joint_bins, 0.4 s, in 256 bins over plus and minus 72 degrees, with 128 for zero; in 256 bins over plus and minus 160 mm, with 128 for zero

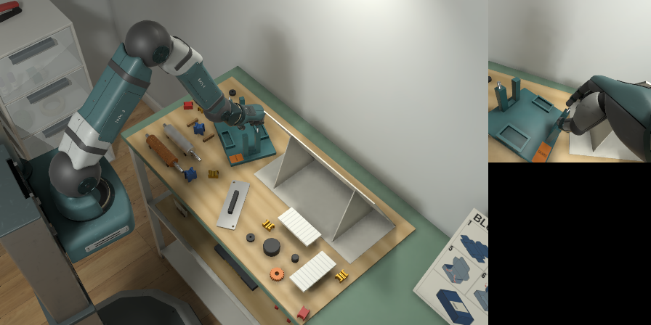R joints -8 40 118 -20 25, 602 101 157, 9 27 -96, 98 -21 3, 17, tips 16 25 123, 16 69 124, 6 44 71. Torso joints 806. Base. Camera -35 -896 1467, 32 53 -78, 84 -55 -2

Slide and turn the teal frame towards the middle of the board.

123 130 124 126 106 27 128 130 128 128 125 128 128 128 129 128 128 128 128
